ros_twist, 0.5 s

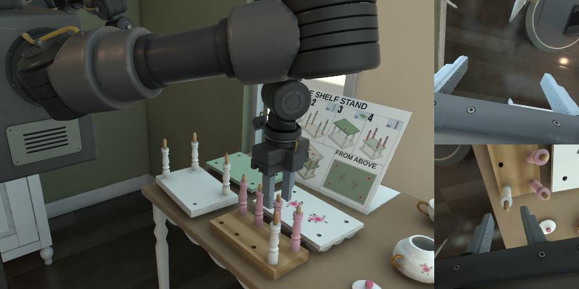R 407 -393 183, 0 0 -100, 100 0 0, 41. L 420 296 243, 0 -20 -98, -100 0 0, 110. Base. Camera -87 -838 567, 56 73 -38, 80 -60 1

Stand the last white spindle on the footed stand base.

right_twist: {linear: {x: -0.001, y: 0.000, z: -0.096}, angular: {x: 0.00, y: 0.00, z: 0.00}}
right_gripper: {position: 0.041}
left_twist: {linear: {x: 0.000, y: 0.000, z: 0.000}, angular: {x: 0.00, y: 0.00, z: 0.00}}
left_gripper: {position: 0.110}
cmd_vel: {linear: {x: 0.000, y: 0.000}, angular: {z: 0.000}}
